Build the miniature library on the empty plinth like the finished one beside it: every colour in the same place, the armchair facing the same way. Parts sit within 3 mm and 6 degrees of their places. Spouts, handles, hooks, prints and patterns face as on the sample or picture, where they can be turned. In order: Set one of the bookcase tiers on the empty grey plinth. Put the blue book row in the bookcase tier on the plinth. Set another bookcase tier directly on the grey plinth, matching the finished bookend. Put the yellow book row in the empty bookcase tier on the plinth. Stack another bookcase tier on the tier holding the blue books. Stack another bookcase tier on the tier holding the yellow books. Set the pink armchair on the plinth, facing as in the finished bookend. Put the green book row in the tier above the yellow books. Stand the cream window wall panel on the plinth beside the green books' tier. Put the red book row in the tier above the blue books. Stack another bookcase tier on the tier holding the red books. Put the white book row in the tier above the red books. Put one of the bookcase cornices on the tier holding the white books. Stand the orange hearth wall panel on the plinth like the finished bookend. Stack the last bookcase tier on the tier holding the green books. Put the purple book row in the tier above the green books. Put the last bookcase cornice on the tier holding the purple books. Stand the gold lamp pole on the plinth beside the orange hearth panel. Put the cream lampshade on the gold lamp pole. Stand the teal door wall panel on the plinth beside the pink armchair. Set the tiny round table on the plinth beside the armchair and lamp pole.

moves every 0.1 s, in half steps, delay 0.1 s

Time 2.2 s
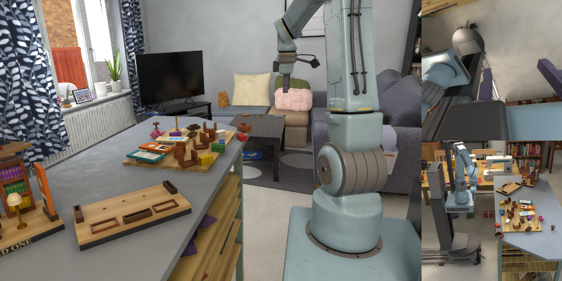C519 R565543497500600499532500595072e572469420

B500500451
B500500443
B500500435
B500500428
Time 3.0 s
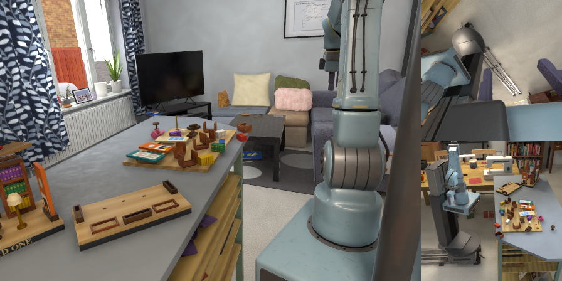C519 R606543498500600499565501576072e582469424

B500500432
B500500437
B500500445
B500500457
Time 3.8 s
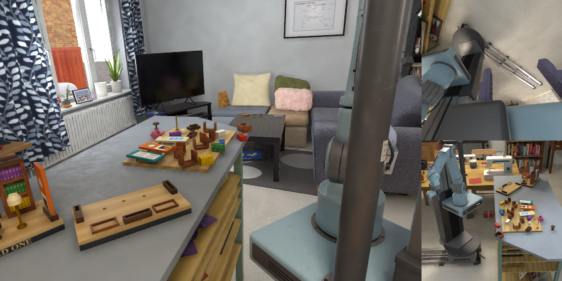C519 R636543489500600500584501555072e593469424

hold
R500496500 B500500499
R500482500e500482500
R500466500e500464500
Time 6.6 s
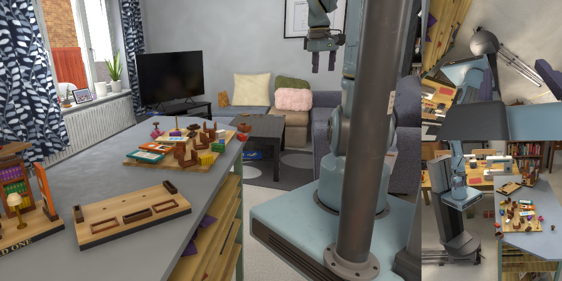C519 R576527481501600500584499554068e578449404

R395524486
R394524485
R394526485
R397530486
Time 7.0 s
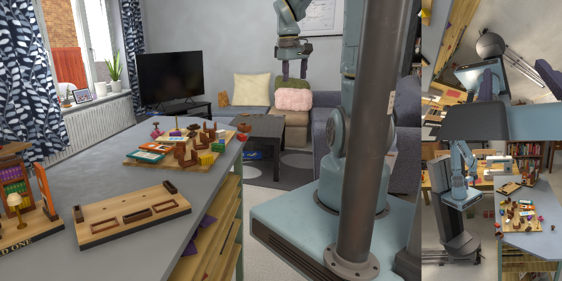C519 R553533478501600500584499554068e576449407

R397532486
R395532486
R397532486
R398536484499502502500
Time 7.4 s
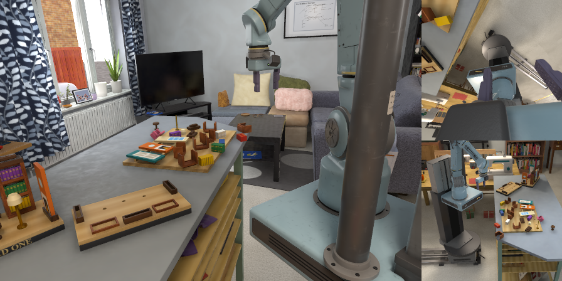C519 R531540475501600500584499554068e574450418

R398540484
R402540485e469522576
R401542487
R401546487
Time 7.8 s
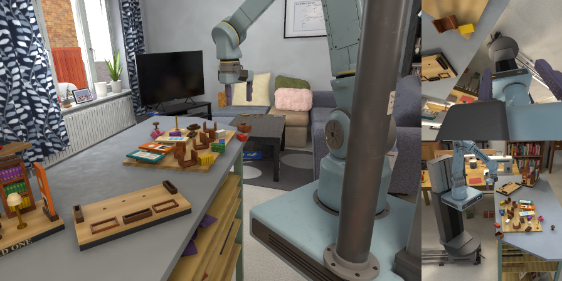C519 R509549472501600500584500554068e566455434

R404550486
R406552487
R406556487
R409562488
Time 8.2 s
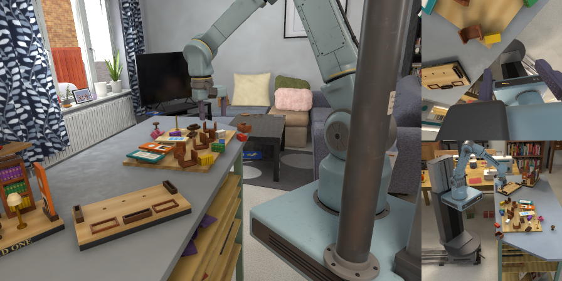C519 R490559469501600500584499553068e555461444

R418564488502502501500
R432566491
R448560492
R472548497
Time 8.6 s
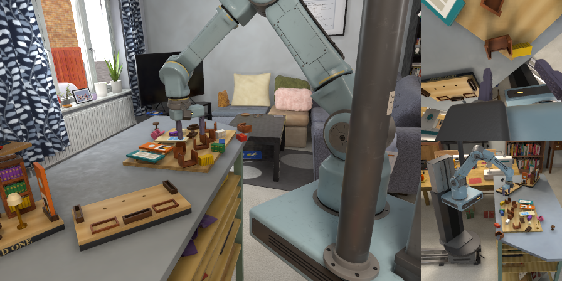C519 R473574466501600500585499553068e535474453

R488536498
R498518499
hold
R501500503
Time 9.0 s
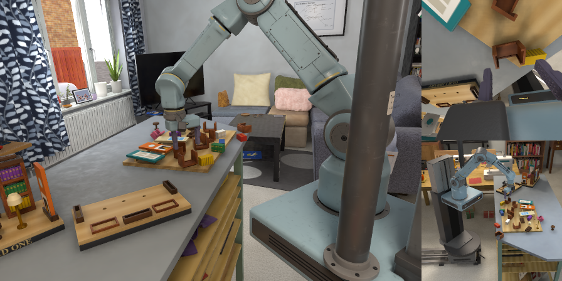C519 R471579466501600500585499553068e532476454

hold
R500502500
R502506501498500499500
R503514503
R503524503498502499500
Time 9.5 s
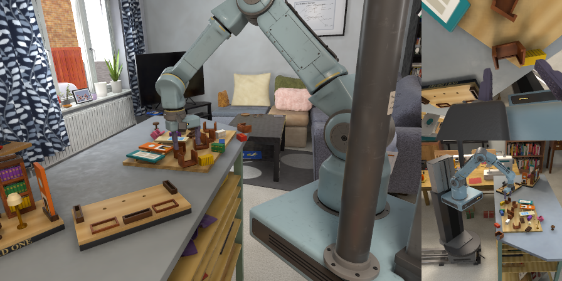C519 R471580466501600500585499553068e532477454

R502532501e491518516
R500532500
R500530500
R501522498
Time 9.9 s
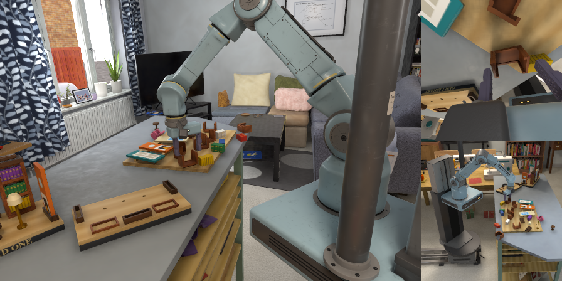C519 R472586467501600499585500552068e530480457

R500514500500500500486
R503506503
R503502503
hold
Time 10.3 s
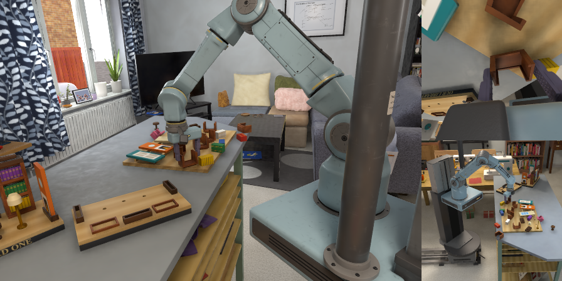C519 R472589467501600499585500552057e529482458

hold
R500500500500500500497
hold
R500496500
R500480500
R499464496
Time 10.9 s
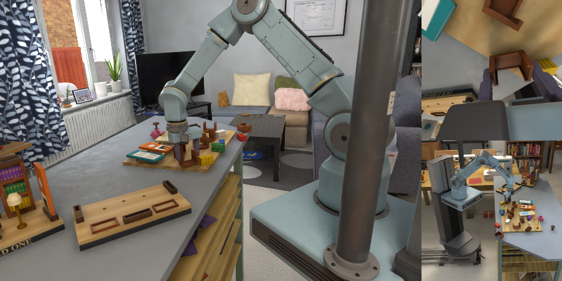C519 R472589467501600499585500552057e529481458

R498458479
R495458456
R491466428
R487472408
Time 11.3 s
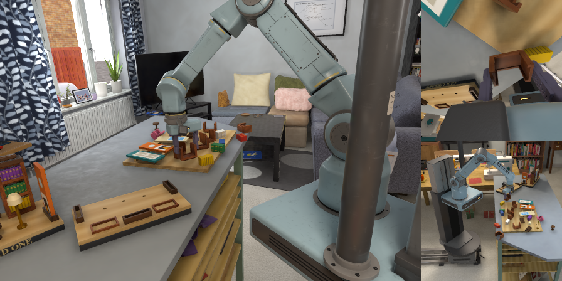C519 R472581462501600499585500552057e532476454

R486478399
R487482397
R486486393500502500500e485486453
R487490395
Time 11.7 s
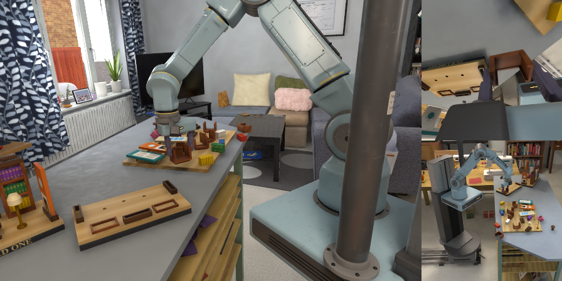C519 R468575438501600499586499552057e529470440

R487492395
R485494395
R487500397
R488508406
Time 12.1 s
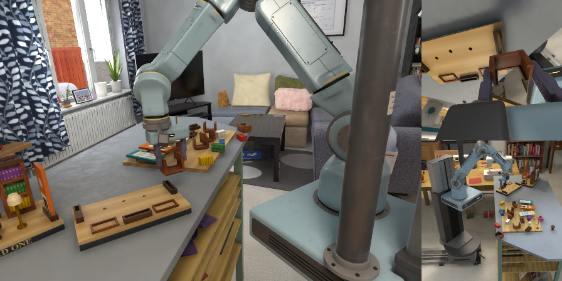C519 R465574415501600500586499551057e524469429

R491520424
R492530445
R496534473498502499500
R499530491
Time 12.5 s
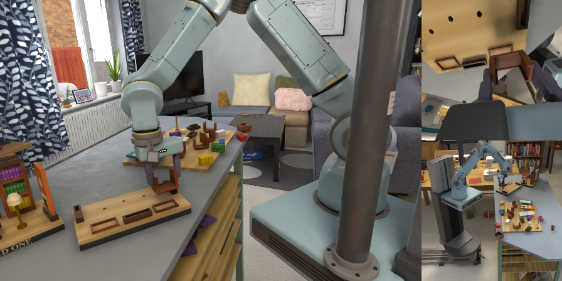C519 R463578401501600500586499551057e519472423

R500518500500500500500
R500506500
hold
hold
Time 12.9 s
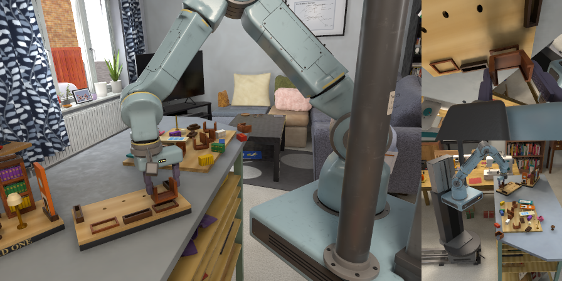C519 R463582400501600499586499551057e516474423

R499504497
R499508497
R500512500
R500516500
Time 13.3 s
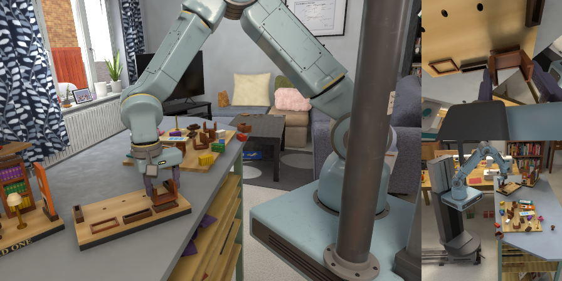C519 R463583400501600499586499551057e515474422

R500518500
R500518500
hold
R500504500
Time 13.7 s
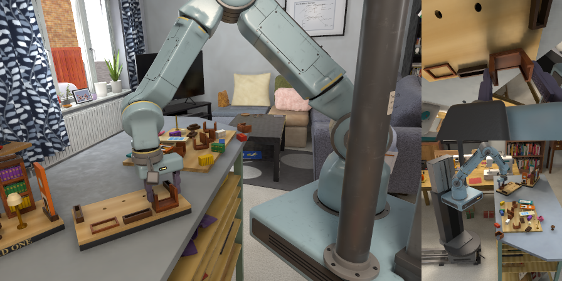C519 R463587400501600499586499551057e513476422

R500502500
hold
R500502500500500500511
hold
hold
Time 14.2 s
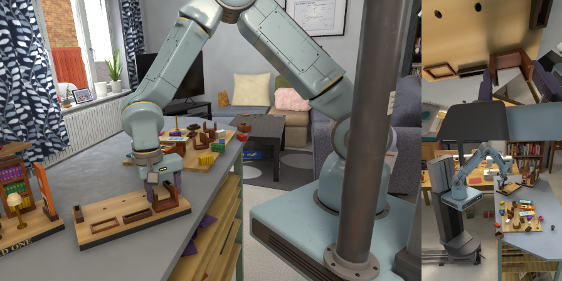C519 R463587400501600499586499551068e513476422

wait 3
R499498497
R495494496
R494480498e508494509
R499464502
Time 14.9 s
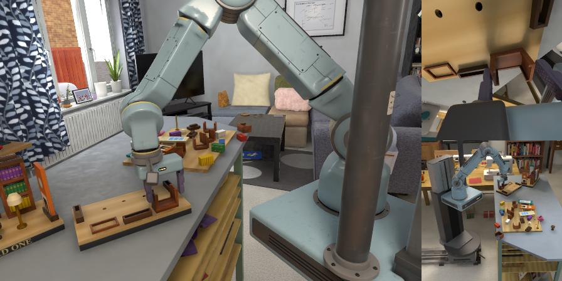C519 R462586399501600499586499551068e514476423

R505454512500502500500
R509456524500504500467
R518464554500510500500
R528476576500512500500
